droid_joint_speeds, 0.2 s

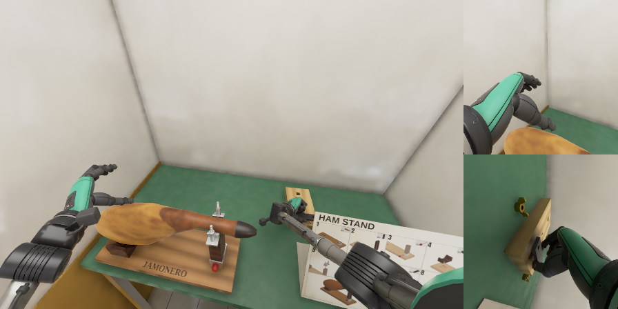R joints 28 20 -38 45 -30 -66 44, 493 -433 51, -27 -72 -64, 94 -34 -1, 13, tips 15 27 124, 16 66 125, 6 44 71, -10 40 63, -21 39 57. L joints -13 30 -2 130 -3 -31 67, 492 210 389, 71 -42 -57, -71 -41 -58, 93, tips 15 7 124, 21 -100 125, 4 -101 126, -12 -101 122, -27 -99 105. Torso joints 448. Base. Head -12 36. Camera 86 -18 743, 79 -17 -59, -21 -98 0

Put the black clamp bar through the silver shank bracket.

[0.00, 0.00, 0.00, 0.00, 0.00, 0.00, 0.00, 1.00, 0.001, 0.006, -0.001, 0.000, 0.000, 0.000, 0.000, 0.000, -0.005, 0.000, 0.000, -0.007, 0.000, 0.000, -0.008, 0.00, 0.00, 0.00, 0.00, 0.00, 0.00, 0.00, 0.03, 0.000, 0.000, 0.000, 0.000, 0.000, 0.000, 0.000, 0.000, 0.000, 0.000, 0.000, 0.000, 0.000, 0.000, 0.000, 0.000, 0.000, 0.000, 0.00, 0.00, 0.00]
